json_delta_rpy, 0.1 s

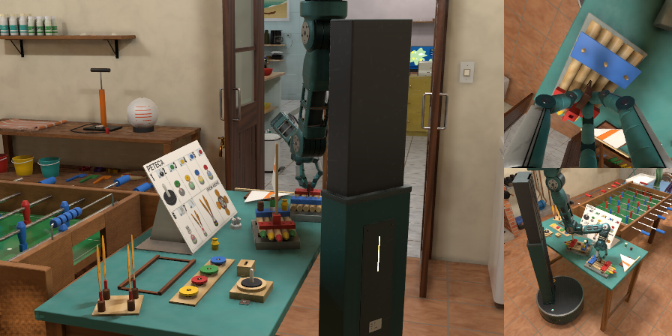R 375 -181 108, 3 -14 -99, 68 73 -8, 9, tips 0 -19 153, 9 5 150, -9 5 150. Base. Camera -1272 1100 668, 82 -52 -23, -54 -84 -1

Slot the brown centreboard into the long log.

{"arm": {"position": {"x": 0.9, "y": 0.3, "z": -2.0}, "rotation": {"roll": 0.0, "pitch": 0.0, "yaw": -0.5}, "grip": 0.00}}
